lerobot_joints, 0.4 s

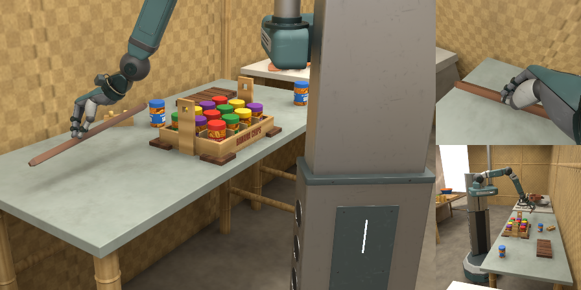R joints -79 71 83 -20 41, 155 668 124, -34 31 -89, 67 74 0, 3, tips 15 42 123, 22 54 126, 2 66 131. Torso joints 829. Base. Camera -1059 340 572, 93 -3 -37, -3 -100 -1
{"j1.pos": -79.1, "j2.pos": 71.3, "j3.pos": 83.2, "j4.pos": -19.5, "j5.pos": 40.9, "grip.pos": 3, "thumb_x.pos": 15.3, "thumb_y.pos": 42.4, "thumb_z.pos": 122.8, "index_x.pos": 22.2, "index_y.pos": 54.5, "index_z.pos": 126.1, "middle_x.pos": 2.1, "middle_y.pos": 65.9, "middle_z.pos": 130.5, "t1.pos": 829.4, "forward.pos": 0.0, "left.pos": 0.0, "turn_left.pos": 0.0}

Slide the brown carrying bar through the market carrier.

{"j1.pos": -80.5, "j2.pos": 65.4, "j3.pos": 100.9, "j4.pos": -36.3, "j5.pos": 41.4, "grip.pos": 0, "thumb_x.pos": 15.2, "thumb_y.pos": 62.7, "thumb_z.pos": 113.3, "index_x.pos": 20.7, "index_y.pos": 47.7, "index_z.pos": 123.5, "middle_x.pos": 3.9, "middle_y.pos": 48.0, "middle_z.pos": 124.0, "t1.pos": 829.4, "forward.pos": 0.0, "left.pos": 0.0, "turn_left.pos": 0.0}
